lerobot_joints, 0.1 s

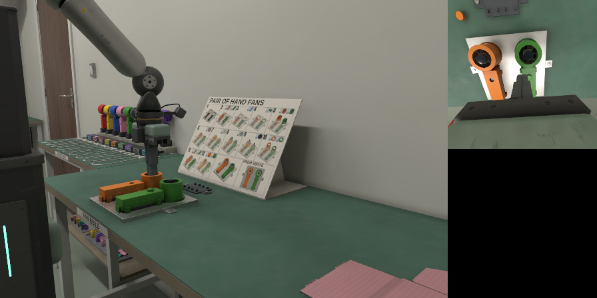R joints 70 11 -36 130 10 41 -23, -44 -353 92, 0 0 -100, -100 0 0, 0. Torso joints 425. Base. Camera -834 82 304, 75 -64 -18, -65 -76 -1
{"j1.pos": 70.0, "j2.pos": 11.5, "j3.pos": -36.1, "j4.pos": 129.9, "j5.pos": 9.9, "j6.pos": 41.2, "j7.pos": -23.1, "grip.pos": 0, "t1.pos": 424.8, "forward.pos": 0.0, "left.pos": 0.0, "turn_left.pos": 0.0}

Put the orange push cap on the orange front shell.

{"j1.pos": 66.4, "j2.pos": 15.2, "j3.pos": -33.6, "j4.pos": 124.1, "j5.pos": 11.8, "j6.pos": 43.8, "j7.pos": -18.0, "grip.pos": 27, "t1.pos": 425.1, "forward.pos": -0.2, "left.pos": 0.0, "turn_left.pos": 0.0}
